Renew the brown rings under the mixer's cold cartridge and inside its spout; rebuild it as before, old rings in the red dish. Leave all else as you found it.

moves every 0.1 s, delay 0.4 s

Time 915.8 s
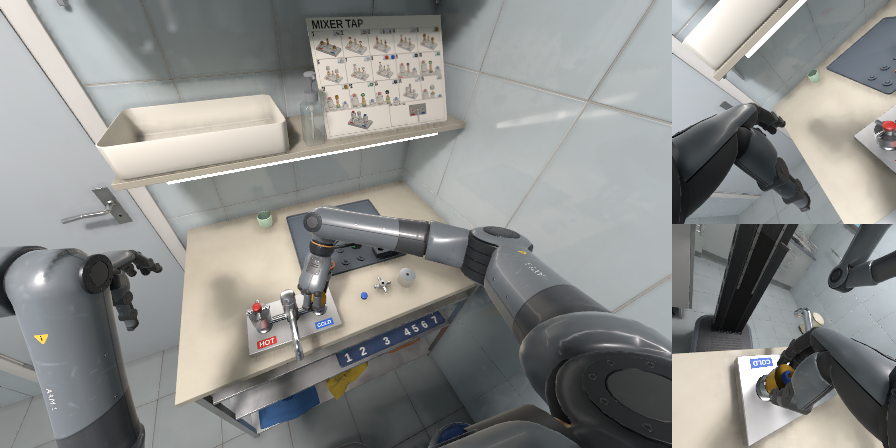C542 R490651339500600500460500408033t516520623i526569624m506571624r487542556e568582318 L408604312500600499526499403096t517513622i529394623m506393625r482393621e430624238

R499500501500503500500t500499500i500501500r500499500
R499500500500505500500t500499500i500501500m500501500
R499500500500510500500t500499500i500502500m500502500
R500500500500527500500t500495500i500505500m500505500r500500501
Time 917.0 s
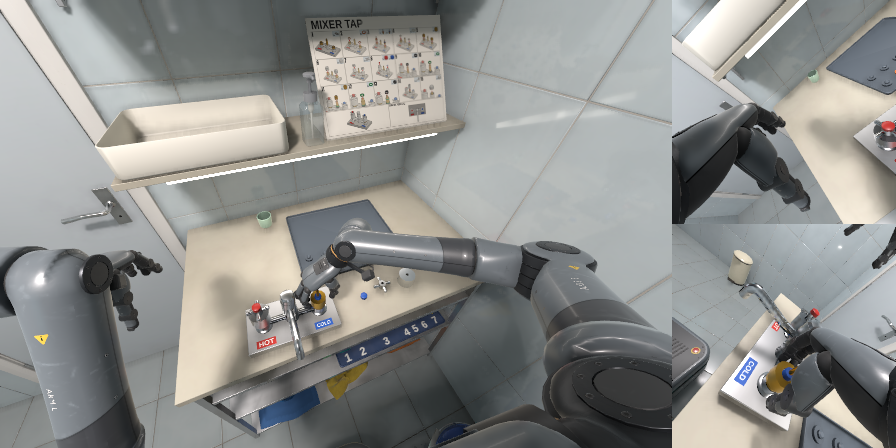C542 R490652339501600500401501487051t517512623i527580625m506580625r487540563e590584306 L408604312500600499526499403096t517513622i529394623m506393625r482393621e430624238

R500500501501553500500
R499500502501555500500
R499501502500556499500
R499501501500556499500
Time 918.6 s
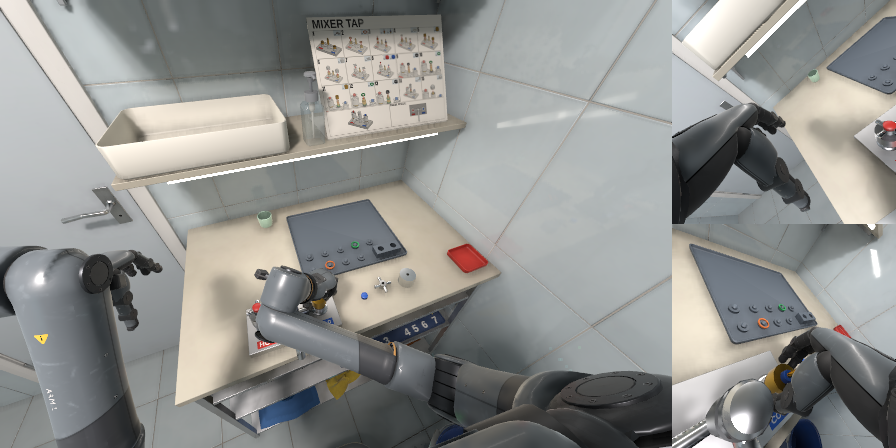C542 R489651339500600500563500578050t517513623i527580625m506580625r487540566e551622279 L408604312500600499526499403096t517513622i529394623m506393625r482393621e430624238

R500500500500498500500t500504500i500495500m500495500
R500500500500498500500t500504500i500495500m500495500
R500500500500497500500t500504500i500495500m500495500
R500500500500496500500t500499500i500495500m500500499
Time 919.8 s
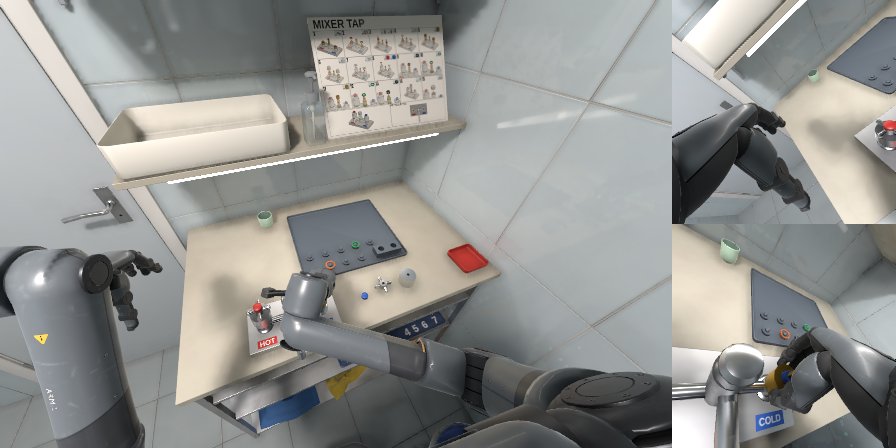C542 R489651339500600500505500600034t518520624i526570625m506572624r487540564e571618282 L408604312500600499526499403096t517513622i529394623m506393625r482393621e431624239

R502500500500446501500
R502500500500448500500r500501498
R502501501499451500500
R502501501499452500500
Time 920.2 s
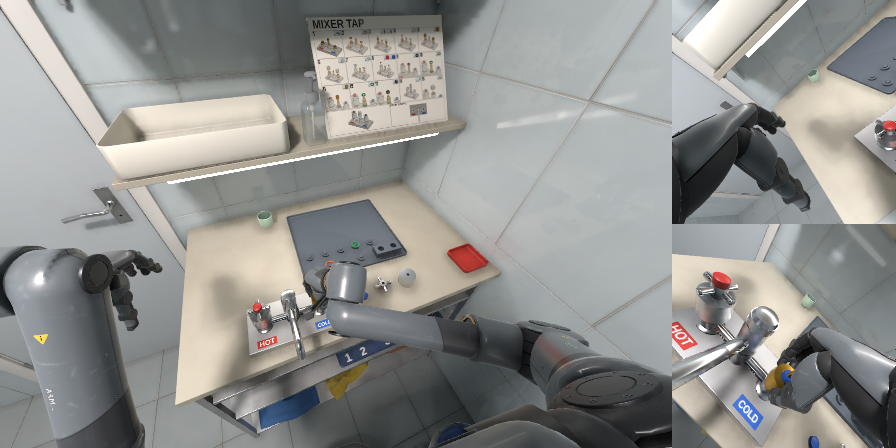C542 R489651338501600500429501571034t518521623i526570624m506572624r487540560e591603290 L408604312500600499526499403096t517513622i529394623m506393625r482393621e431624238

R502500501499452500500m500488496r500501499
R502500502499451500500
R501500501499448500500
R501500501500445500500
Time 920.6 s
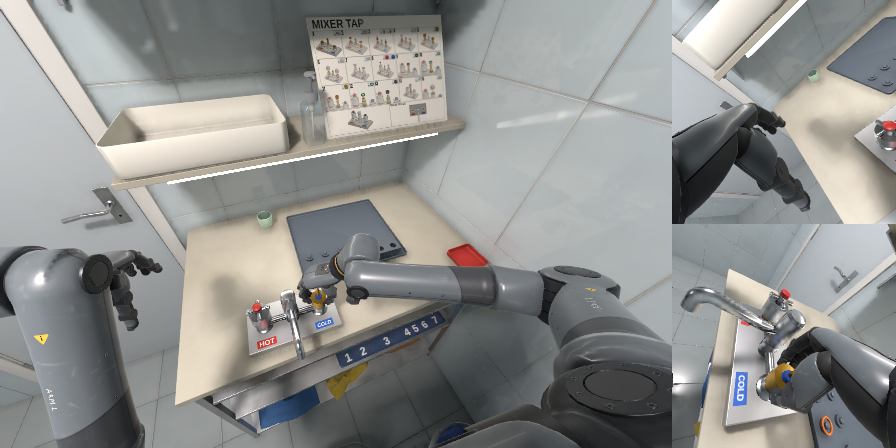C542 R490651338501600500400501503034t517521623i526571624m506572625r487541558e593584304 L408604312500600500526500403096t517513622i529394623m506393625r482393621e430624238

R500500501500445500500
R500499501499455500500
R499499500499476499500
R499499500500493499500
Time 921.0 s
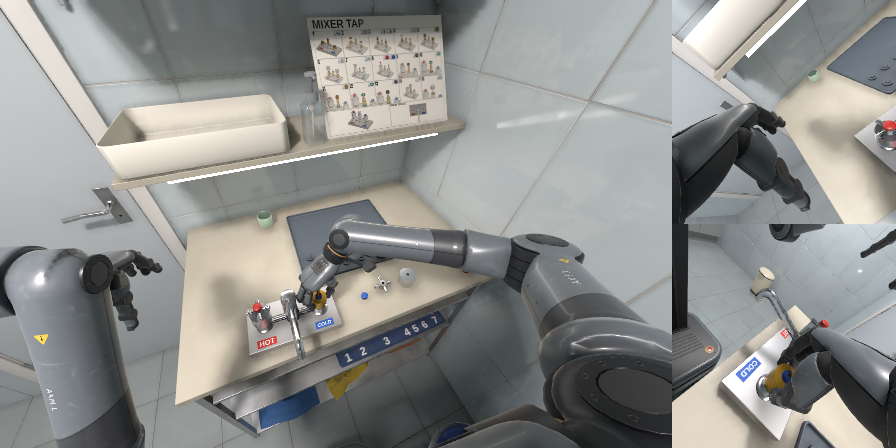C542 R490651338500600501426500433034t517521623i526571624m506572624r487542557e579581314 L408604312500600499526499403096t517513622i529394623m506393625r482393621e430624238

hold
Rt500519496i499491498m500489497r500501499
Rt499514497i500493499m500492498
hold
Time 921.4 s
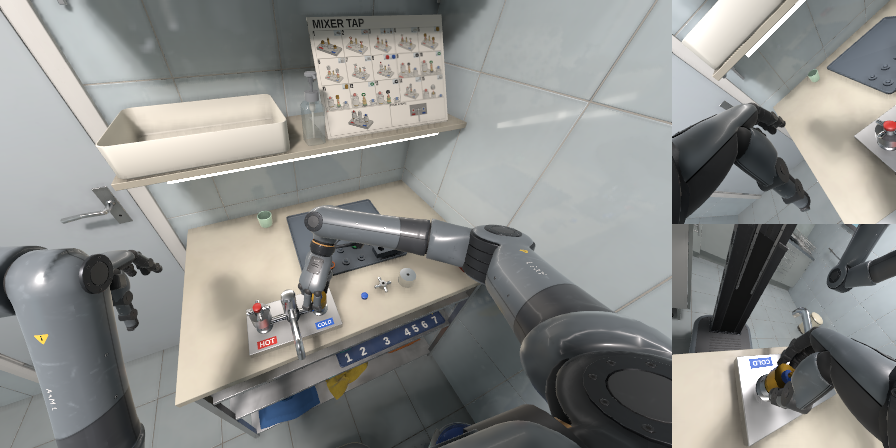C542 R490651338500600500459500409034t517521623i526570624m506572624r487542557e569581318 L408604312500600499526499403096t517513622i529394623m506393625r482393621e431624238

hold
R498499500t500517496i500492498m500490497
Rt500519496i499491498m500489497
Rt500522494i499490497m500488496
Ri499490498
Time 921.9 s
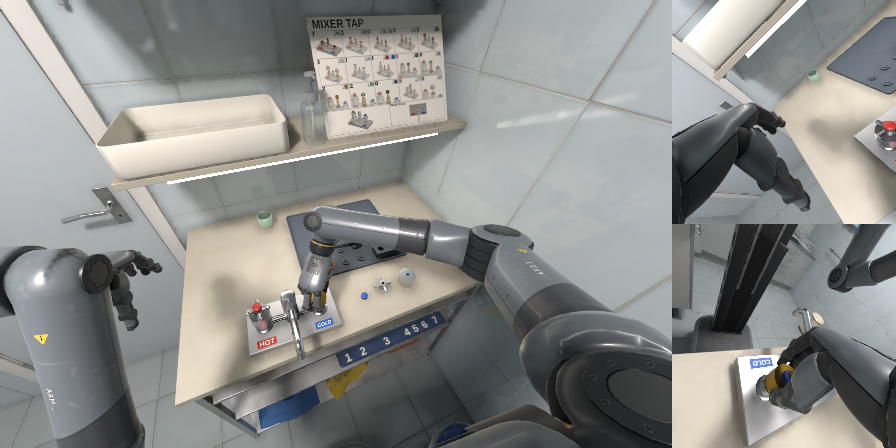C542 R490651338500600500459500409034t517521623i526570624m506572625r486543556e568581318 L408604312500600499526499403096t517513622i529394623m506393625r482393621e430624238

Rt500518496i500492498m500491497
Rt500507499i500497499m500496499
Rt500499500i500501500m500501500
R499499500500501500500t500499500i500501500m500501500
R499499500500502500500t500499500i500502500m500502500
R499500500500504500500t499498500i500502500m500502500
R500500500500509500500t499496500i501506500m500505500r500500501
R500500499500526500500t499494500i501507500m500505500r500499505e523499493
R500501499500544500500t500496500m500504500r500497506
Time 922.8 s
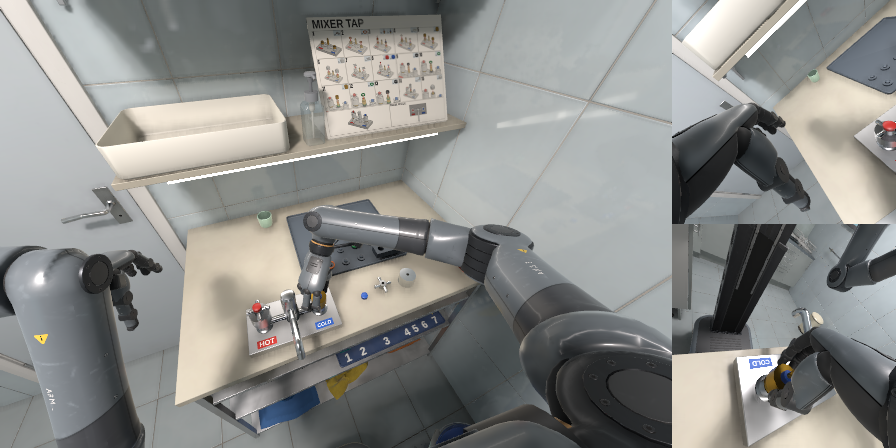C542 R490651339501600500458500409038t517518624i526572624m506574625r486543556e568581318 L408604312500600499526499403096t517513622i529394623m506393625r482393621e430624238

R501500499500553500500t500499500r500498507
R502500499500555500500r500499505
R497499500500552501500r500500504e533507476
R496500500500549500500e525519472
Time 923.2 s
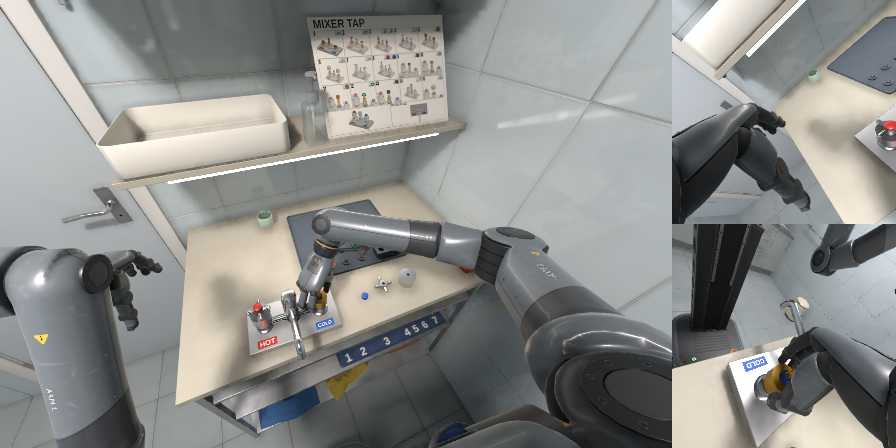C542 R490651338501600500427501431050t516513624i526579624m506579625r487541561e578581314 L408604312500600499526499403096t517513622i529394623m506393625r482393621e431624238

R497500500500549500500e517528470
R499499499501550501500
R500499500501551501500
R499500501501553500500
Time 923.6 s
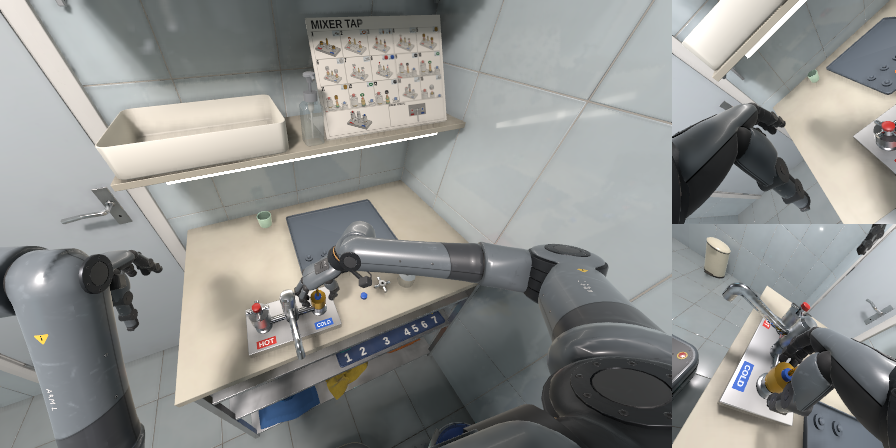C542 R490651339501600499400501503050t517513624i527580624m506580625r487540566e592585304 L408604312500600499526499403096t517513622i529394623m506393625r482393621e431624238

R499500501501555500500
R499500501501556499500
R499500502501556499500
R500501501500556499500
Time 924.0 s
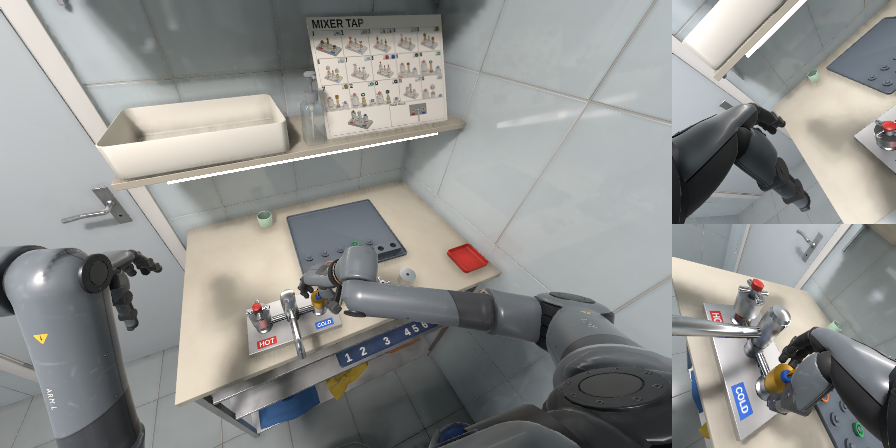C542 R489651338500600499430501571050t517513624i527580624m506580625r487540566e590601291 L408603312500600499526499403096t517513622i529394623m506393625r482393621e430624239

R501500501500555499500e442521490
R500500500500555499500
R499500499500545499500e452505500
R499500498500523498500
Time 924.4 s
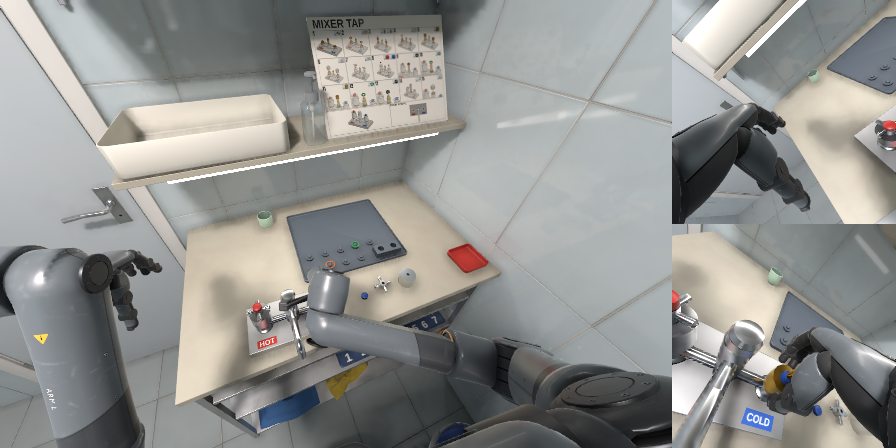C542 R489651339499600499506501600050t517513624i527580624m506580625r487540566e571618282 L408604312500600499526499403096t517513622i529394623m506393625r482393621e430624238

hold
hold
R501500500500500500500
Rt500505500i500495500m500495500
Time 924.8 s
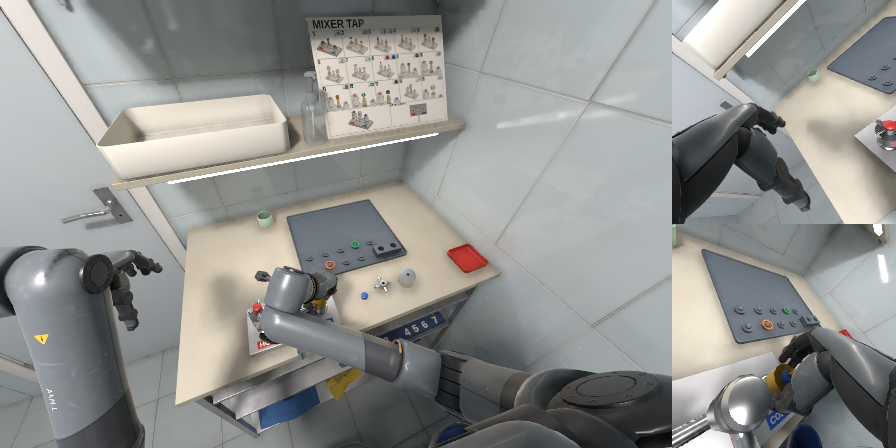C542 R489651339499600500562500579050t517513624i527580624m506580625r487540566e554621281 L409604312500600499526499403096t517513622i529394623m506393625r482393621e431624238

hold
R500500500500499500500t500505500i500495500m500495500
Rt500504500i500496500m500495500
R501500500500498500500t500504500i500496500m500495500
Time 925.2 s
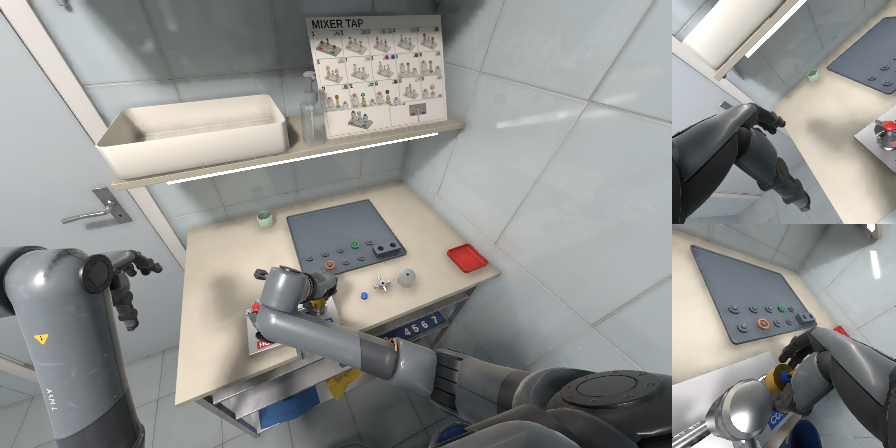C542 R489651339500600500562500578048t517514624i526579624m506579625r487540566e552621281 L408604312500600499526499403096t517513622i529394623m506393625r482393621e430624238

R500500500500498500500t500499500i500496500m500499500
R500500500499497500500i500496501
R500500499500495500500t500504499i500499500m500497499
R500500499500484500500t501513498i500496499m500493498r500500498
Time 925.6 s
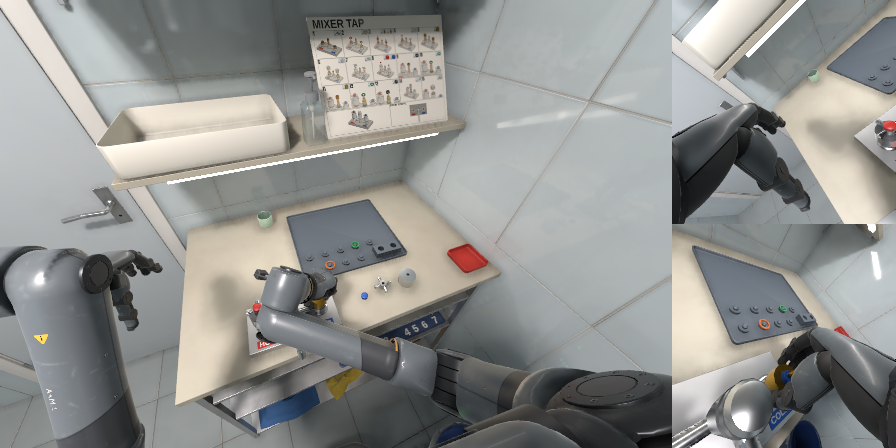C542 R489651339500600501561500579038t517518624i526573624m506573625r487540566e553621281 L408604312500600499526499403096t517513622i529394623m506393625r482393621e430624238

R500500499500465500500t501519496i499493498m500491497r500500497
R500500500500451500500t501516497m500491497e554485510
R500500499500446500500t501518496i499492498m500490497r500500497
R501500500500445501500t501520496i499491498m500489497r500500497e555472512
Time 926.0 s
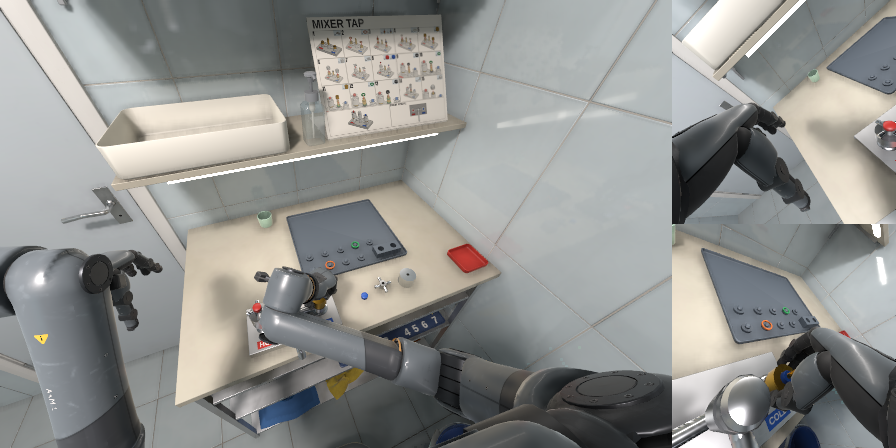C542 R489651339500600500551500586036t517519623i526571625m506573625r487540566e557621281 L408604312500600499526499403096t517513622i529394623m506393625r482393621e431624238

R501500500500445501500t501522495i499490498m500488497r500500497
R501500499500445500500t501523494i499489497r500500497e542460520
R501500499500445500500m500488496
R501500500500447501500m500487496r500501497
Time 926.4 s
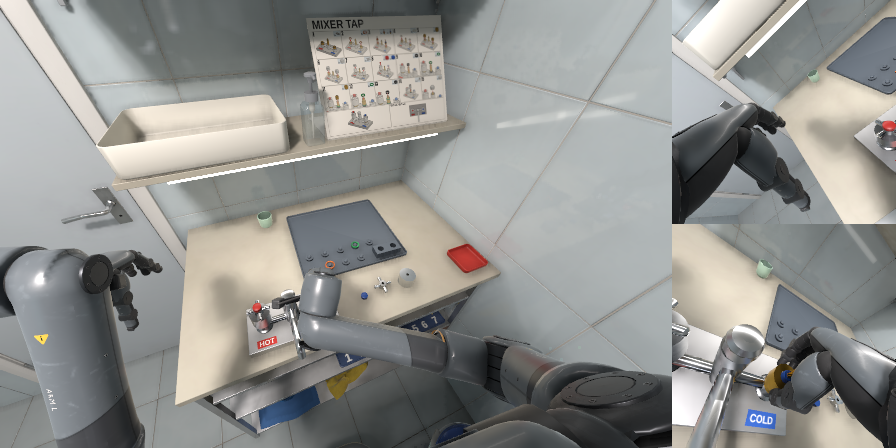C542 R489651339500600499475501597034t517520623i526570624m506572624r487541562e580612286 L408604312500600499526499403096t517513622i529394623m506393625r482393621e430624238

R501500500499451501500
R501500500499454500500
R501501501499455500500i499490498r500501499
R501500501500455500500
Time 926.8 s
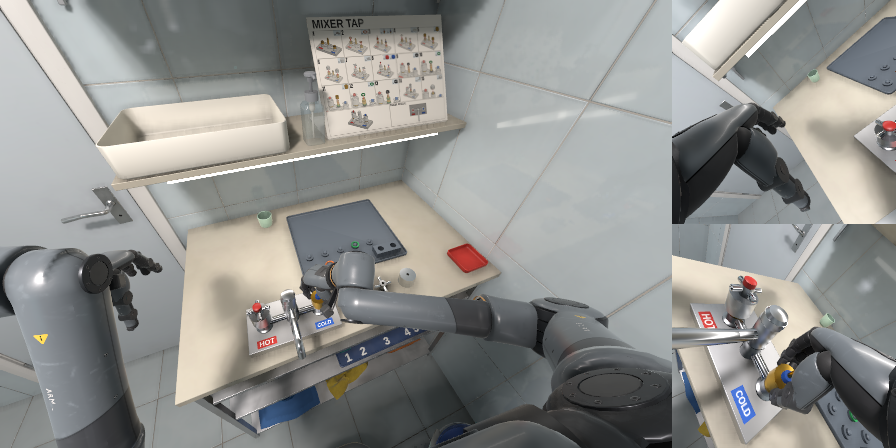C542 R489651338501600500412501548034t517521623i526570624m506572624r487541559e594593296 L408604312500600499526499403096t517513622i529394623m506393625r482393621e430624238

R501500501500452500500
R500500501499447500500
R500500501499445500500
R500500501499445500500
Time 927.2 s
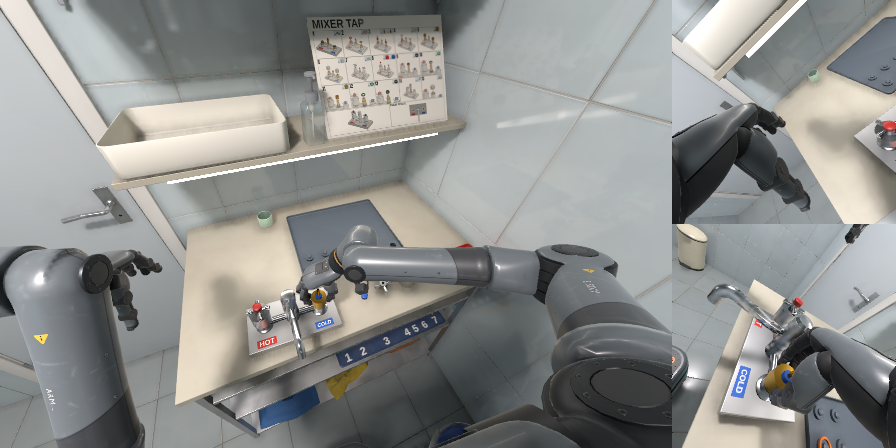C542 R490651338501600501402501482034t517521623i526571624m506572624r487542557e590579309 L408604312500600500526500403096t517513622i529394623m506393625r482393621e430624239

R499499500499459500500
R499499500500481499500
R499499499500495499500
hold
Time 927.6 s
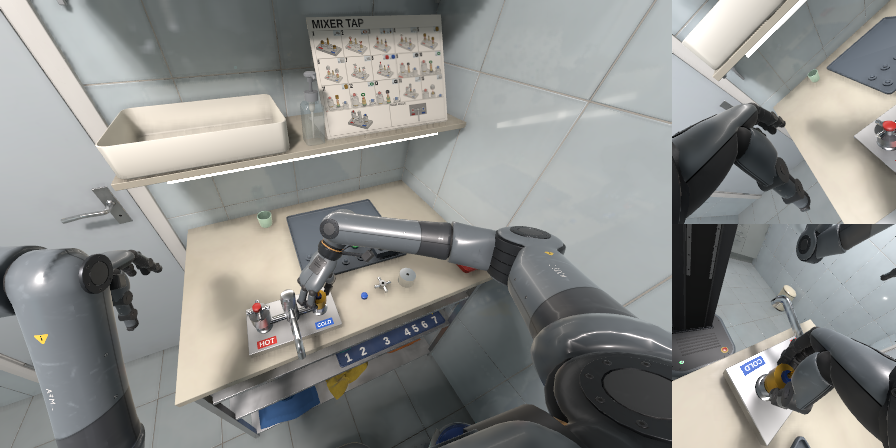C542 R490651338500600500445500417034t517521623i526571624m506572625r486542557e573580317 L408604312500600499526499403096t517513622i529394623m506393625r482393621e430624238

Rt501522495m500488496
Rt500511498i500495499m500494498
R499500500500501500500t500499500i500501500m500500501
Rm500501500
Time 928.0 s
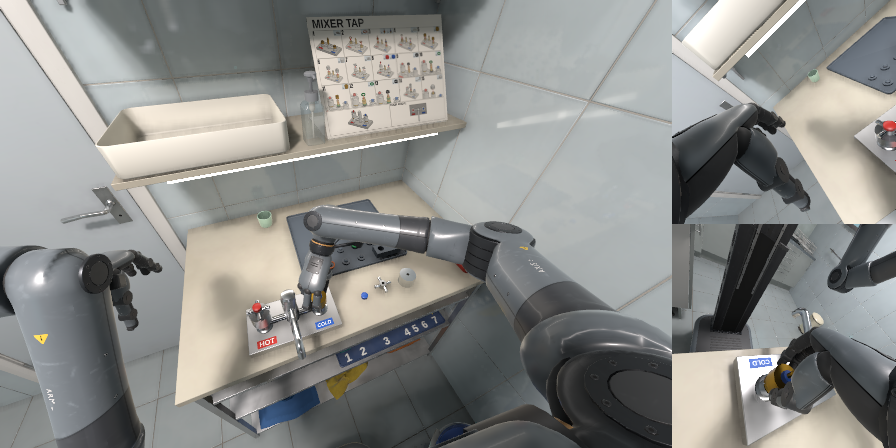C542 R490651339500600500459500409034t517521623i526570624m506572625r486542557e568580318 L408604312500600499526499403096t517513622i529394623m506393625r482393621e430624238

R499500500500502500500t500499500i500502500m500502500
R499500500500504500500t500499500i500502500m500502500
R500500500500506500500t500498500i500503500m500503500
R500500500500519500500t500495500i501507500m500506500r500499504
R500500499500539500500r500498506e533498489
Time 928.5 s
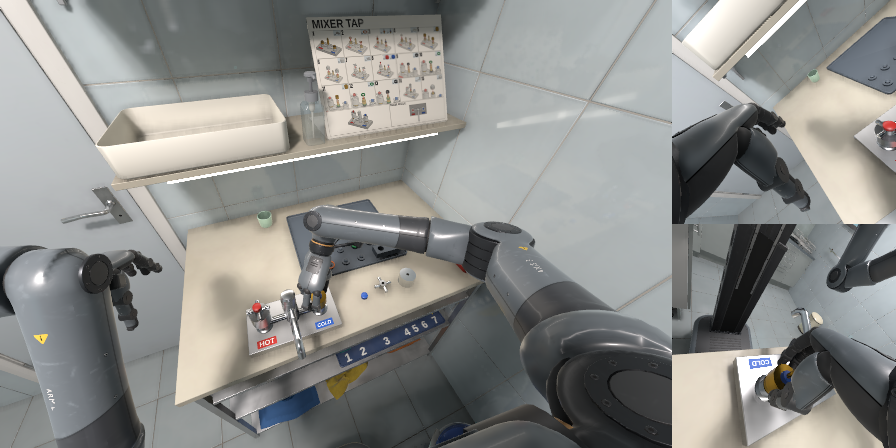C542 R490651339500600500458500409038t517518623i526572624m506573625r486542557e568580318 L408603312500600499526499403096t517513622i529394623m506393625r482393621e430624239

R501500499500550500500t500498500r500498507
R501500499500553500500r500499505
R498500500500552500500r500500504
R497500500500548500500e527513476
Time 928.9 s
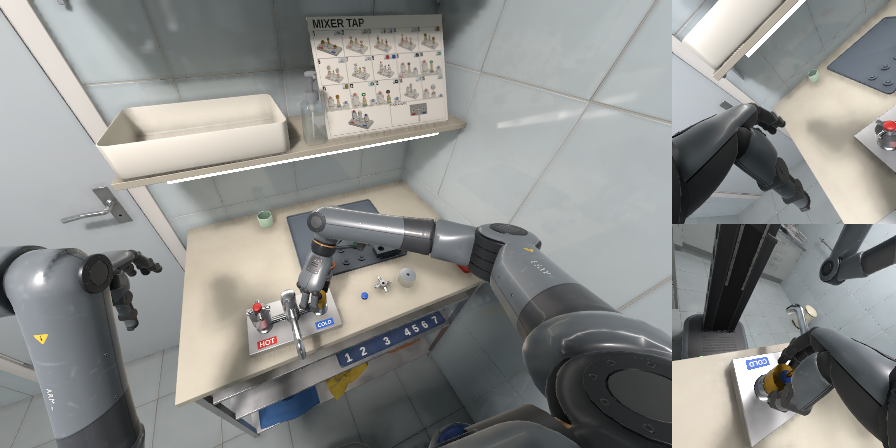C542 R490651338501600500439500421047t517514623i526577624m506578625r487541559e577580315 L408604312500600499526499403096t517513622i529394623m506393625r482393621e431624238

R497500499500546501500
R498499499501547501500e513533469
R500499500501548501500
R500500501501551500500
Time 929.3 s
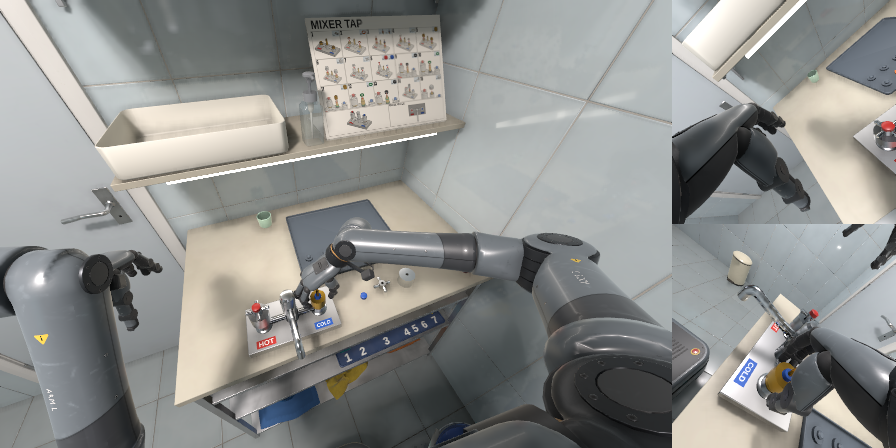C542 R490651339502600499401501486050t517513623i527580624m506580625r487540566e591581307 L408604312500600499526499403096t517513622i529394623m506393625r482393621e430624238

R499500501501554500500
R498500502501555500500
R499500502501555499500
R500500501500556499500e450533487
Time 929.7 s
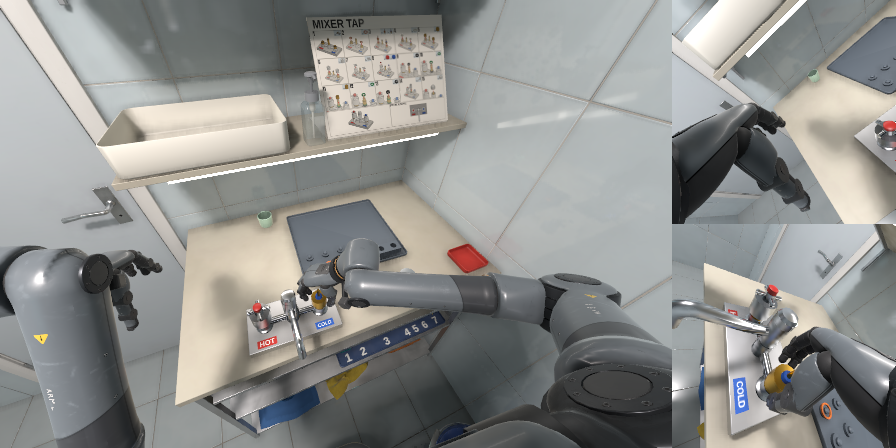C542 R489651338500600499416501554050t517513623i527580624m506580625r487540566e592597294 L408604312500600499526499403096t517513622i529394623m506393625r482393621e430624238

R500500501500556499500
R500500501500555499500
R500500500500554499500
R499500499500537498500e458506496
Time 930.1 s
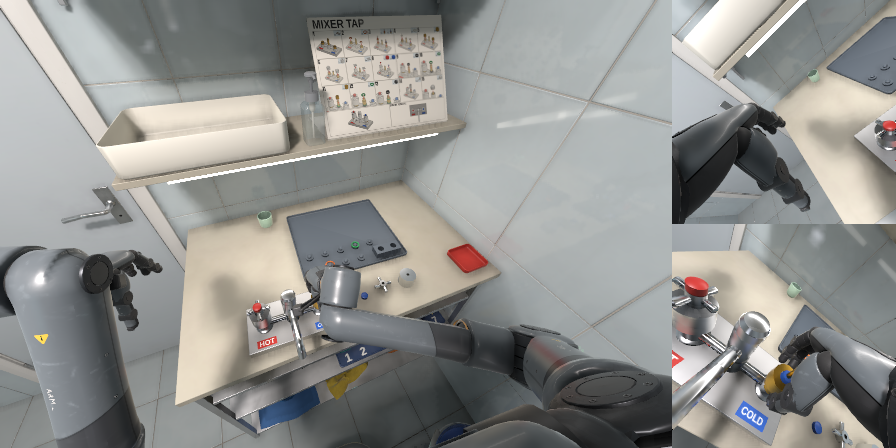C542 R489651339499600499482501598050t517513623i527580624m506580625r487540566e576615284 L408604312500600499526499403096t517513622i529394623m506393625r482393621e431624238

R499500499500515498500
hold
hold
hold
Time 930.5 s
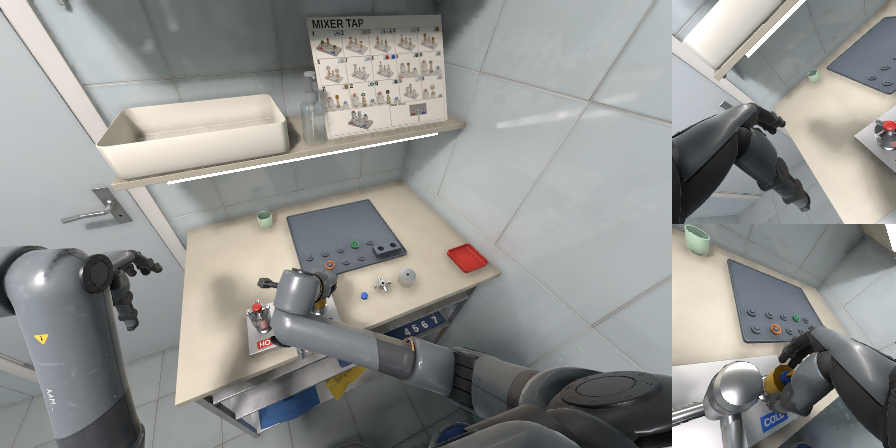C542 R489651339498600500558501582050t517513623i527580624m506580625r487540566e554621281 L408604312500600499526499403096t517513622i529394623m506393625r482393621e431624238

hold
Rt500505500i500496500m500495500
R500500500500499500500i500495500
Rt500505500i500495500m500494500
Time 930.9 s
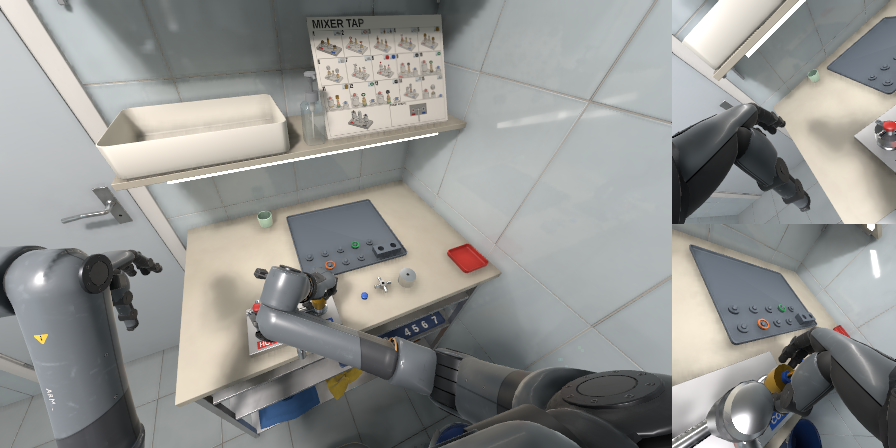C542 R489651339500600500563500578050t517513623i527580624m506580625r487540566e552621281 L408604312500600499526499403096t517513622i529394623m506393625r482393621e430624238

R501500500500498500500t500504500i500495500m500494500
R500500500500498500500t499504500i500496500m500494500
R500500499500497500500t499499500i500496500m500499499
R500500499500496500500i500496500m500500499
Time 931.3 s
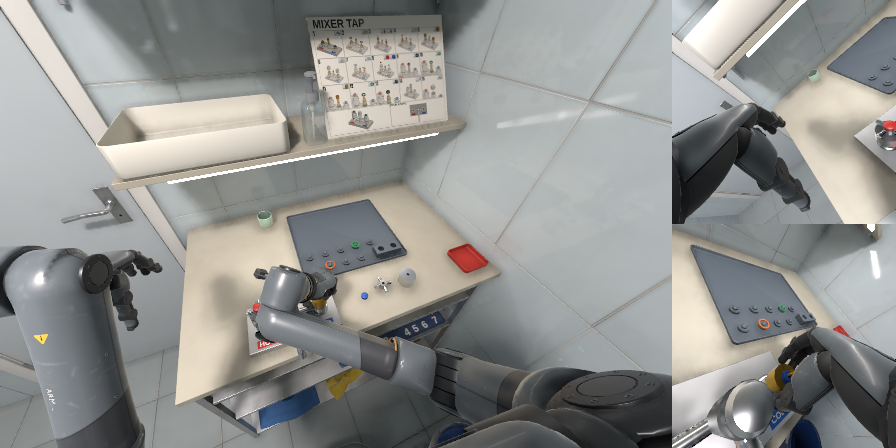C542 R489651339500600500562500578042t517517624i526576624m506576625r487540566e553621281 L408604312500600499526499403096t517513622i529394623m506393625r482393621e431624238

R500500499500491500500t500505500i500498500m500495499
R500500499500473500500t501515497i500495499m500491498r500500498
R500500499500455500500t501519496i499493498m500490497r500500497e550488509
R501500499500447500500t501518496i499492498m500490497
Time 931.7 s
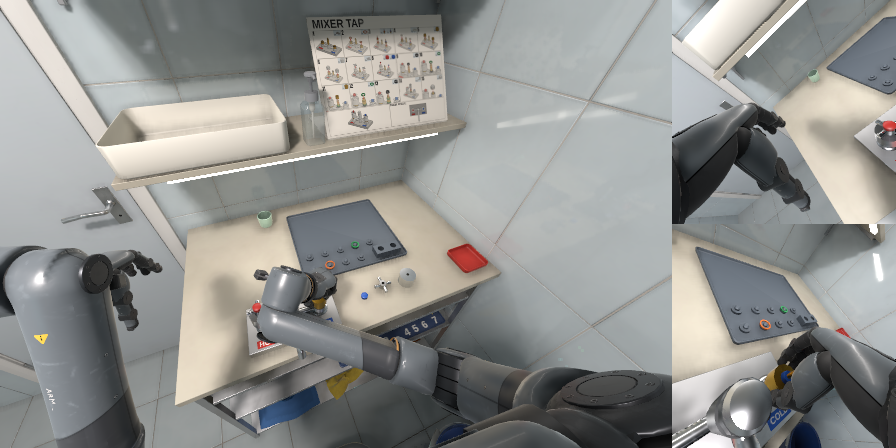C542 R489651339500600500559500581038t517518624i526572625m506573625r487540566e554621281 L408604312500600499526499403096t517513622i529394623m506393625r482393621e431624238

R501500500500445500500t501520496i499491498m500489497r500500497
R501500500500445500500t501522495i499490498m500488496r500500497e552468513
R501500499500446501500t501523494m500487496r500500497
R501500499500445501500r500500497
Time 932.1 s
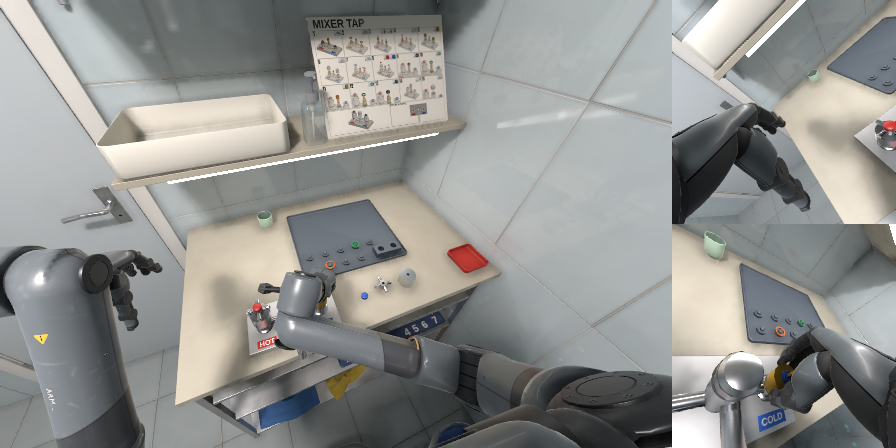C542 R489651339500600500515500599035t517520623i526571624m506572625r487540564e572616284 L408604312500600499526499403096t517513622i529394623m506393625r482393621e431624239

R501500500500446500500
R501500500500449500500r500501497
R502500501499452500500
R502500501499454500500
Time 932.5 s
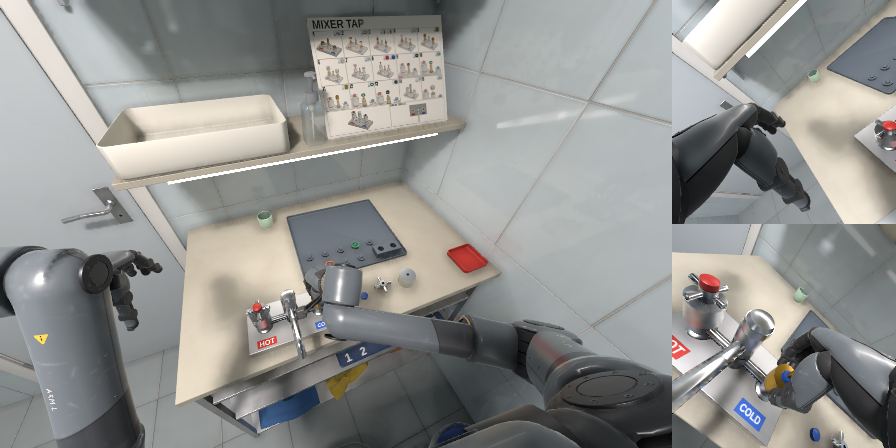C542 R489651338500600500437500578034t517521623i526571624m506572625r487540561e591601291 L408604312500600499526499403096t517513622i529394623m506393625r482393621e431624238

R501500501499455500500r500501499
R501500502499454500500
R501500501499450500500
R500500501500446500500
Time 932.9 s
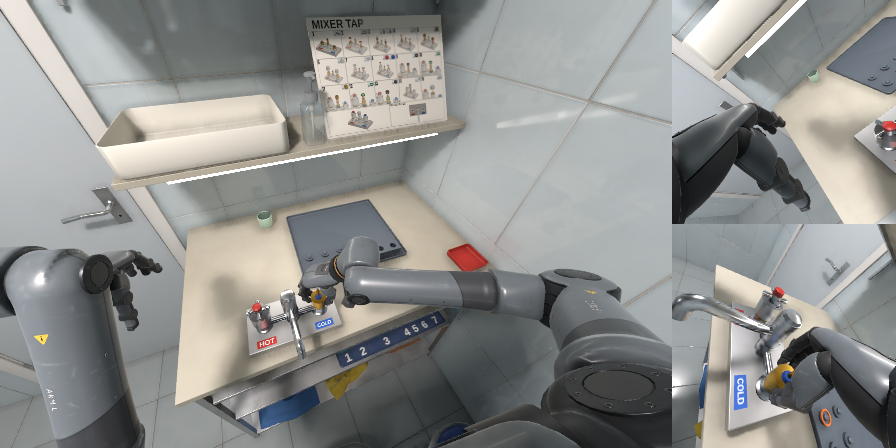C542 R489651338501600500401501513034t517521623i526571624m506572625r487541557e593582305 L408604312500600499526499403096t517513622i529394623m506393625r482393621e430624238

R500499501500444500500
R499499501499451500500
R499499501499472499500
hold
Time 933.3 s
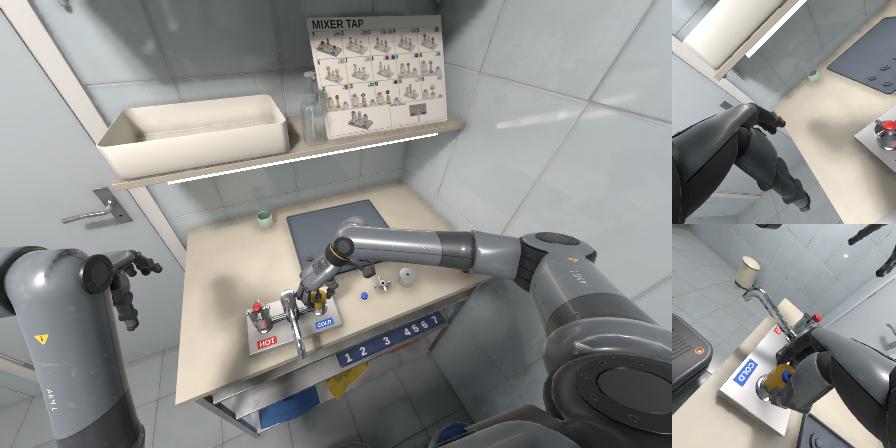C542 R490651338500600500417501444034t517521623i526571624m506572625r487542557e580580314 L408604312500600499526500403096t517513622i529394623m506393625r482393621e430624238

hold
hold
Rt500515497i500493499m500492498
R499499500500501500500t500503500i500498500m500498500
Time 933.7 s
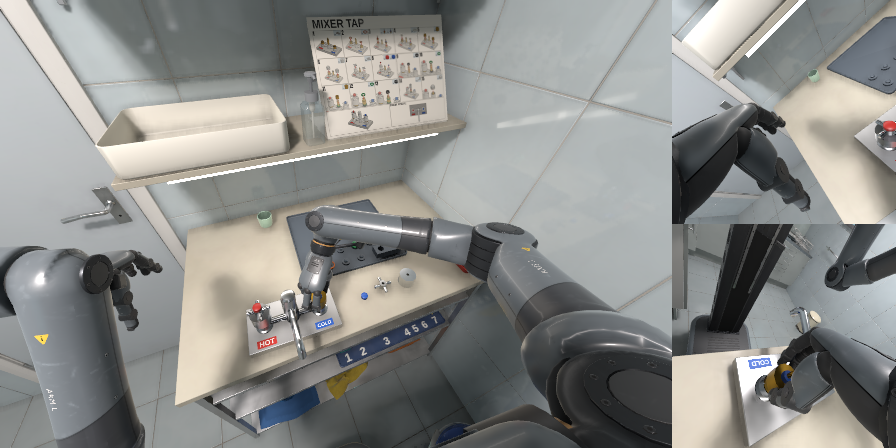C542 R490651338500600500459500409034t518520623i526571624m506572625r487542557e569580318 L408604312500600499526499403096t517513622i529394623m506393625r482393621e431624238

Rt500499500i500501500m500501500
R499500500500502500500t500499500i500501500m500501500
R499500500500505500500t500499500i500502500m500502500
R499500500500510500500t500498500i500503500m500502500
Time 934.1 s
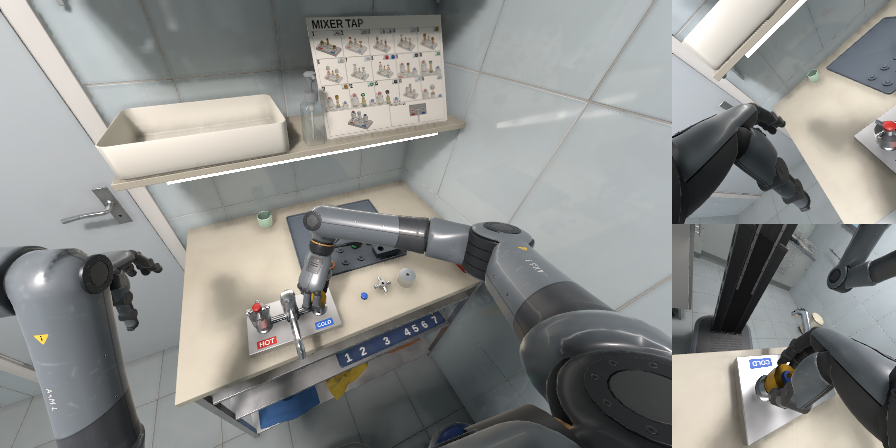C542 R490651338500600500459500409035t518520623i526571625m506572625r487542557e568580318 L408604312500600499526499403096t517513622i529394623m506393625r482393621e430624238

R499500500500527500500t500494500i501507500m500507500r500499502e524498493
R500500499500545500500t499494500r500499505
R502500499500552500500t499497500r500499505
R501500499500553500500t499500500m500501499r500499506
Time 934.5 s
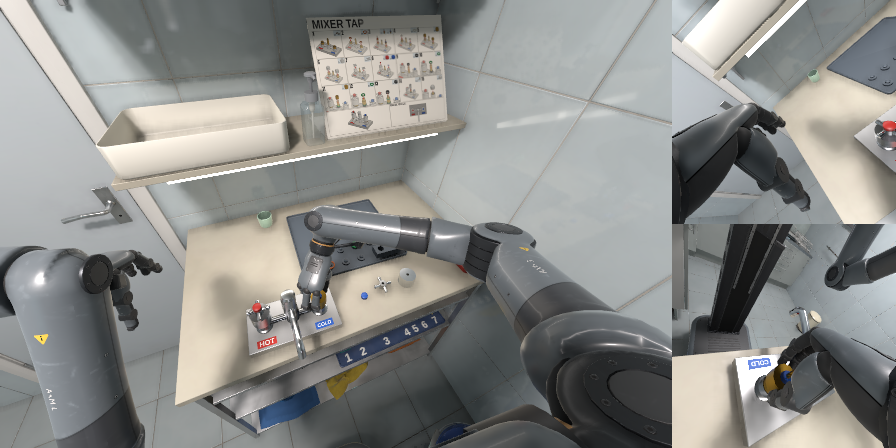C542 R490651339500600500453500411039t518517624i526573625m506574625r487542557e570580317 L408604312500600499526499403096t517513622i529394623m506393625r482393621e431624238

R497500499500550500500m500502499r500499505e531505478
R497500499500547500500e525517474
R498500500501547501500r500500502
R499500500501547501500
